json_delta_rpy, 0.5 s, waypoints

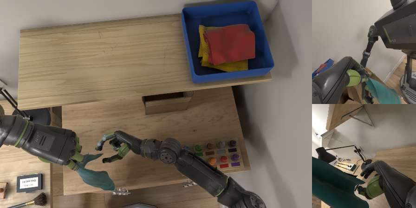R 442 -14 144, -27 91 -31, 96 26 -8, 30, tips 15 24 124, 24 69 126, 7 69 125, -10 40 66, -21 39 60. L 393 25 368, -19 -21 -96, 44 85 -28, 0, tips 15 -43 125, 24 -50 126, 5 -49 126, -10 -43 56, -22 -42 51. Base. Camera 277 -144 1044, 31 -8 -95, -22 -98 1

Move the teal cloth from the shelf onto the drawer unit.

{"right": {"position": {"x": -3.2, "y": 11.1, "z": -4.6}, "rotation": {"roll": -0.1, "pitch": 0.0, "yaw": -0.1}, "thumb": {"thumb_x": 0.1, "thumb_y": -0.2, "thumb_z": 0.0}, "middle": {"middle_x": 0.0, "middle_y": -0.1, "middle_z": 0.0}, "ring": {"ring_x": 0.0, "ring_y": 0.0, "ring_z": -0.2}, "little": {"little_x": 0.2, "little_y": 0.0, "little_z": 0.1}}, "left": {"position": {"x": -0.1, "y": -0.1, "z": 0.1}, "thumb": {"thumb_x": 1.2, "thumb_y": -18.8, "thumb_z": -6.3}, "index": {"index_x": -2.8, "index_y": 9.2, "index_z": -3.7}, "middle": {"middle_x": 0.0, "middle_y": 8.9, "middle_z": -4.9}, "ring": {"ring_x": -0.1, "ring_y": -0.3, "ring_z": -0.2}, "little": {"little_x": 0.4, "little_y": 0.0, "little_z": 0.0}}}
